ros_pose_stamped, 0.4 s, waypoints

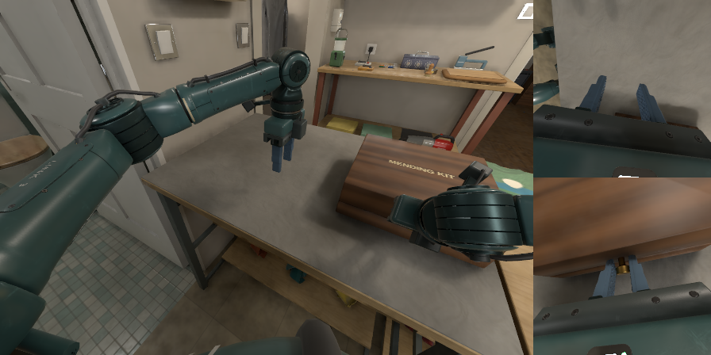R 438 -218 70, 64 -22 -73, -33 -95 -1, 22. L 537 67 116, 0 1 -100, 95 -32 0, 49. Base. Head 12 38. Camera 113 18 394, 77 16 -61, 21 -98 0
right_pose: {position: {x: 0.4377, y: -0.2184, z: 0.0698}, orientation: {x: 0.918, y: -0.155, z: 0.361, w: 0.058}}
right_gripper: {position: 0.0215}
left_pose: {position: {x: 0.5371, y: 0.0666, z: 0.1157}, orientation: {x: -0.811, y: -0.585, z: -0.005, w: 0.005}}
left_gripper: {position: 0.0489}
base: {forward: 0.0000, left: 0.0000, turn_left: 0.000}
head: {pan: 0.208, tilt: 0.662}

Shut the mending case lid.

right_pose: {position: {x: 0.4385, y: -0.2181, z: 0.0635}, orientation: {x: 0.918, y: -0.155, z: 0.360, w: 0.057}}
right_gripper: {position: 0.0156}
left_pose: {position: {x: 0.5373, y: 0.0668, z: 0.1154}, orientation: {x: -0.811, y: -0.585, z: -0.004, w: 0.005}}
base: {forward: 0.0001, left: 0.0000, turn_left: 0.000}
